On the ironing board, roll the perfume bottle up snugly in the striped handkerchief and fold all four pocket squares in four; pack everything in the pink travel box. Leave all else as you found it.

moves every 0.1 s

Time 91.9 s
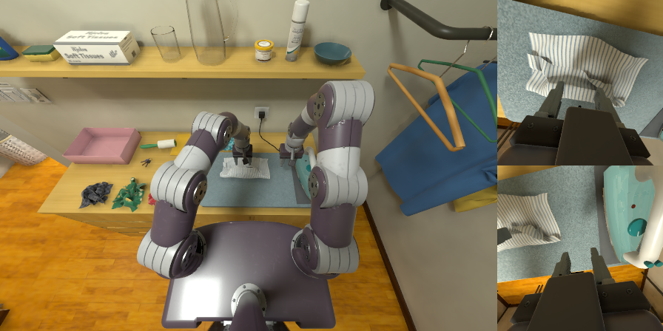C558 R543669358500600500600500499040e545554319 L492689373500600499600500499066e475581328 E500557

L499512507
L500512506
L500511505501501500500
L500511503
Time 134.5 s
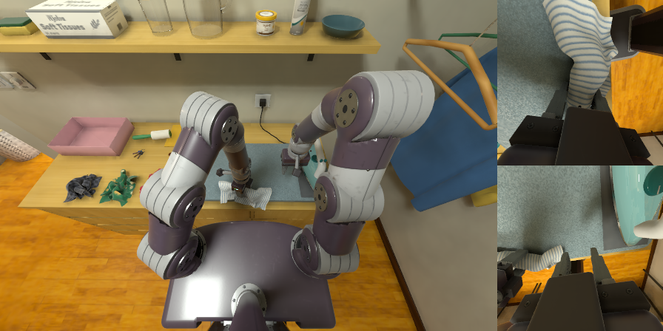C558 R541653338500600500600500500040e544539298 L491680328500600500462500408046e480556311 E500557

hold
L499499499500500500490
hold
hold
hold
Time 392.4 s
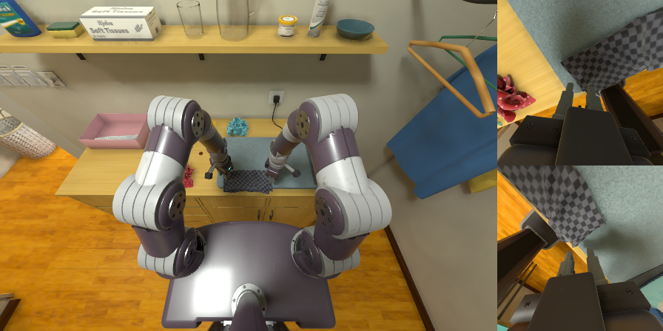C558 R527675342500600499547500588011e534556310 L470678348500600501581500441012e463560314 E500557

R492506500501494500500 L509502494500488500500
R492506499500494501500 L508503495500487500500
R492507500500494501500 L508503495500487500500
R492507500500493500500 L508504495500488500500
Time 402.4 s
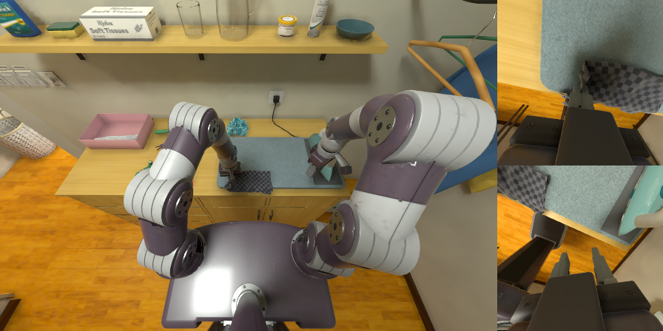C558 R563645334500600499582500557044e552539286 L479685346500600500600500505003e469566318 E500557

L507481499500501499500
L509482499
L512483499
L515484499
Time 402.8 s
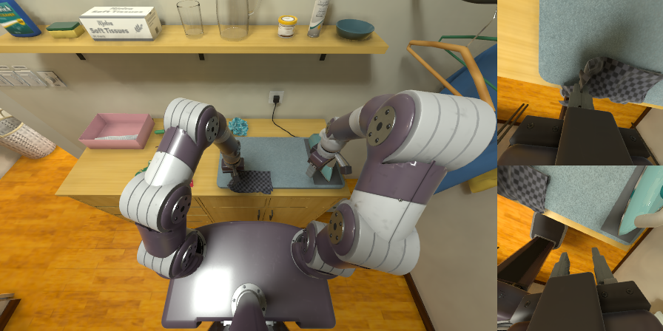C558 R563645334500600499582500557044e552539286 L483678346500600501600499505003e470561314 E500557

L518486499
L519489499
L520493499
L521495499
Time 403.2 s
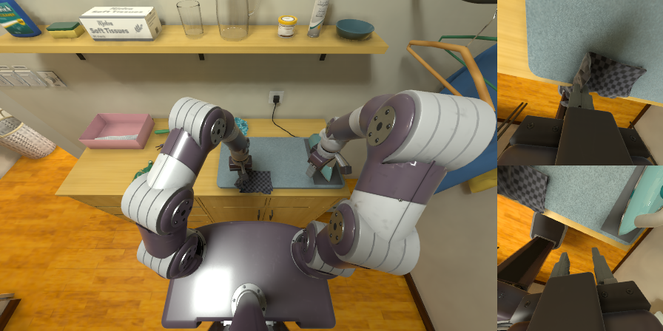C558 R563645334500600499582500557044e552539286 L492674346500600500600500505003e474559311 E500557

L521497499500500500500
L520500499500500503500
L519503499500500505500
L519505499500500506500
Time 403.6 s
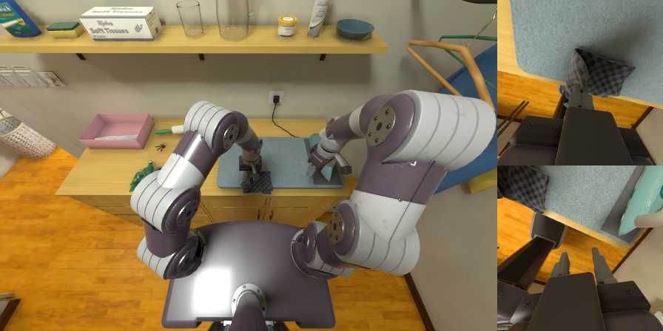C558 R563645334500600499582500557044e552539286 L500675346495600500600505505003e480561311 E500557

L519507499500500507500
L519509499500500507500
L519510499500500507500
L517510499500500508500
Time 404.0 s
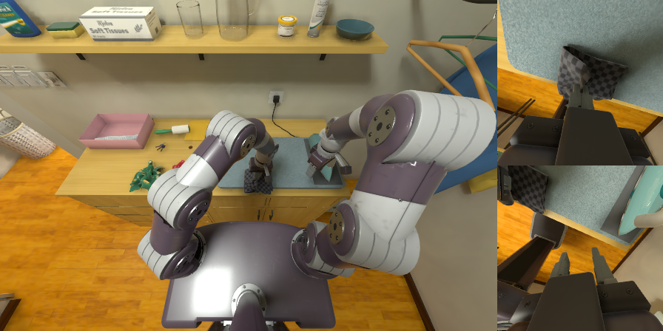C558 R563645334500600500582500557044e552539286 L509679346483599500598517505003e489568311 E500557

L515511499501500508500
L512511499501500506500
L510510499500500504500
L509509499500500503500
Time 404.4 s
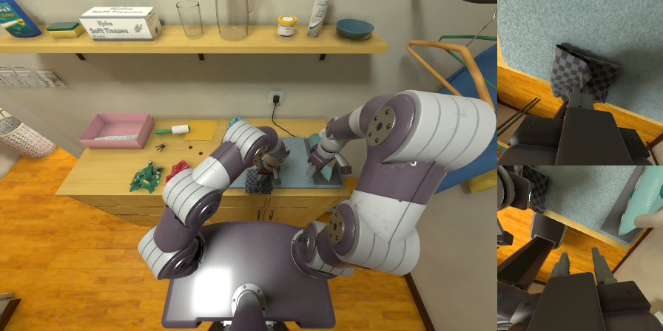C558 R563645334500600500582500557044e551539286 L514684346474597500597526505003e497575312 E500557

L507509499500501503500
L505509499501501503500
L503507499501500503500
L501504499500500502500
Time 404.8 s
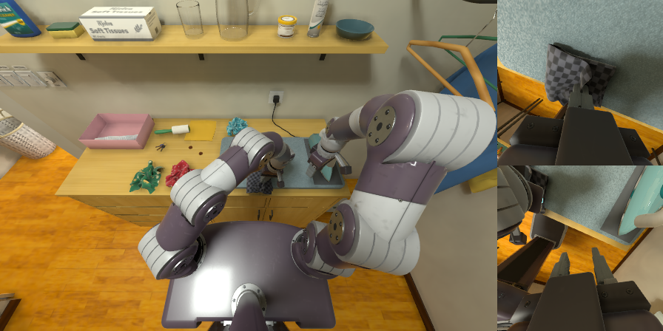C558 R563645334500600499582500557044e551539286 L516687346470595500595530505003e500581312 E500557

hold
hold
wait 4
L498499499
hold
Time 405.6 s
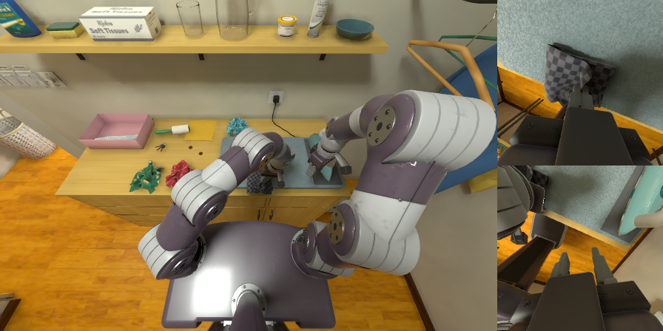C558 R563645334500600499582500557044e551539286 L516687346470595500595530505003e501581313 E500557

hold
hold
L503500499500500498529
L506500500500500495500
L507499500500499493500
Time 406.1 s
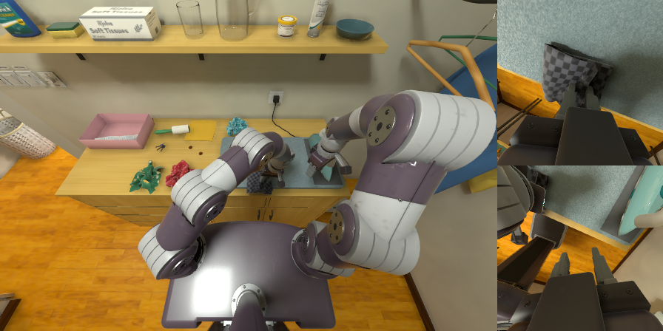C558 R563645334500600499582500557044e551539286 L518688346473596500596527505032e500581313 E500557

L507499500500499493530
L507500499500500493500
L508501499500500492500
L509501499500500491500
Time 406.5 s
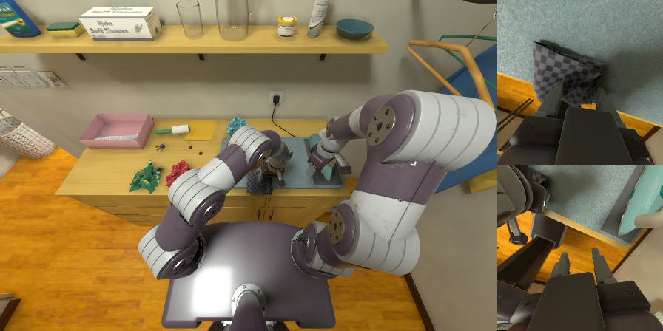C558 R563645334500600499582500557044e551539286 L521688346483599500598517505062e499580313 E500557

L509501499500500492500
L510500499501500494500
L512500499501500495500
L514500499500500496500
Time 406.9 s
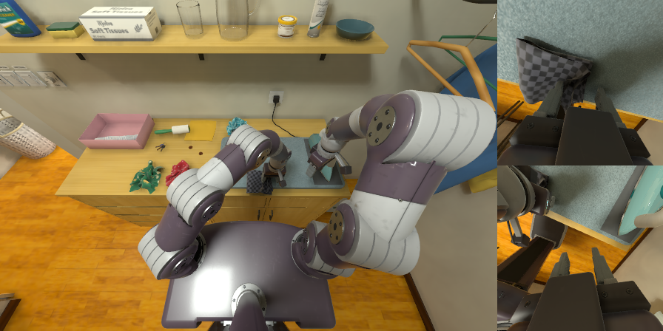C558 R563645334500600499582500557044e552539286 L526689346492600500600508505062e499579313 E500557

L515500499500500497500
L514501499500500497500
L513500499500500497500
L510500499500500497500
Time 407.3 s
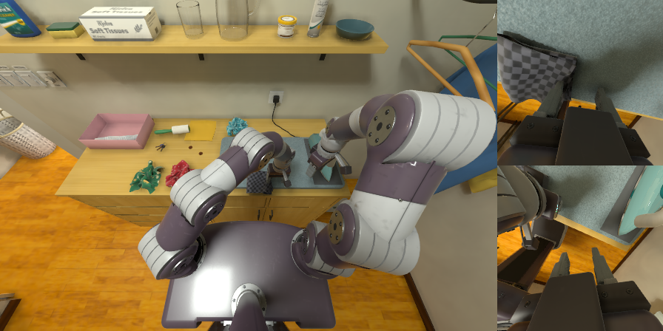C558 R563645334500600499582500557044e551539286 L532689346496600500600504505062e501581312 E500557

L506499500500500497494
L502496499
L499491499
L497486499500500499500
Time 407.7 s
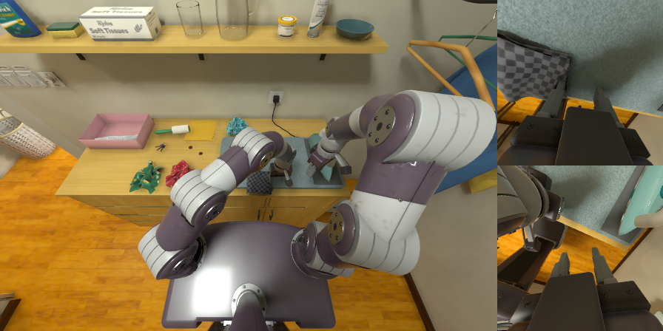C558 R563645334500600499582500557044e551539286 L534688346499600500600501505056e500580312 E500557

L496481499
L493477499
L492476499
L494484499
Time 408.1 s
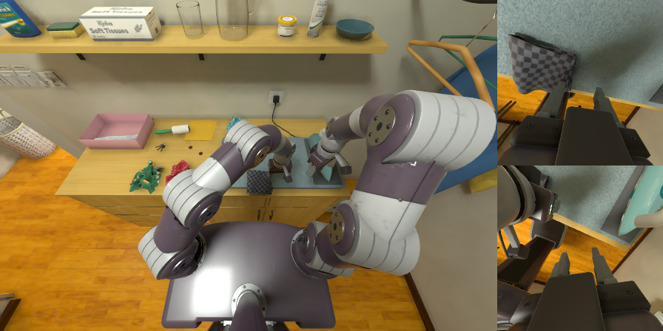C558 R563645334500600499582500557044e551539286 L532679346500600500600500505056e497573310 E500557

hold
hold
L499499499
B499500500
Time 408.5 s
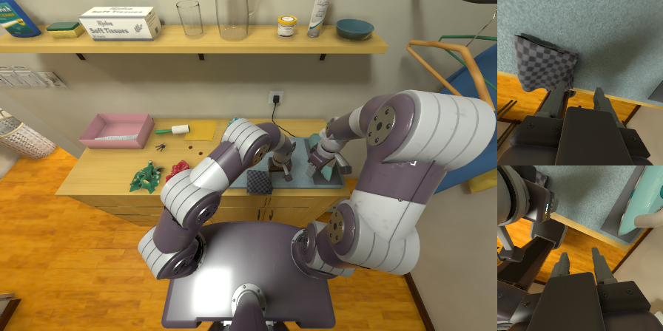C558 R563645334500600499582500557044e551539286 L532678346500600500600500505056e497572310 E500557

B491500500
B477499500
L499498496 B462498500
B451497501
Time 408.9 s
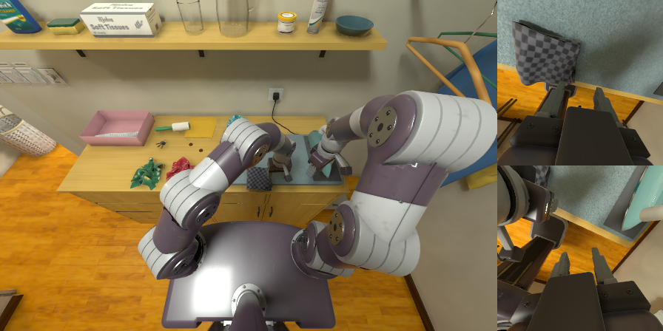C558 R563645332500600499582501557044e552538282 L532678344500600499600500506056e497572306 E500557

B446497501
B445497500
B452498500
B464498500
